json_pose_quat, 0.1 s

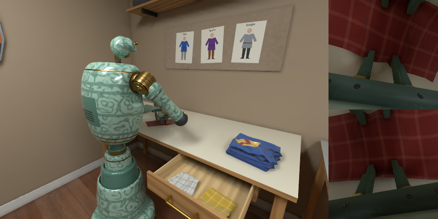R 437 -38 816, 16 34 -93, 90 -43 0, 35. L 486 55 816, -12 -26 -96, -91 42 0, 35. Base. Camera -505 -884 1320, 72 63 -29, 66 -75 -1
{"right": {"position": [0.437, -0.038, 0.816], "rotation": [0.103, -0.829, -0.525, -0.163], "gripper": 0.035}, "left": {"position": [0.486, 0.055, 0.816], "rotation": [0.122, 0.533, -0.834, 0.080], "gripper": 0.035}, "base": [0.000, 0.000, 0.000]}

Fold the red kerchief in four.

{"right": {"position": [0.437, -0.038, 0.813], "rotation": [0.103, -0.829, -0.525, -0.162]}, "left": {"position": [0.485, 0.055, 0.812]}}
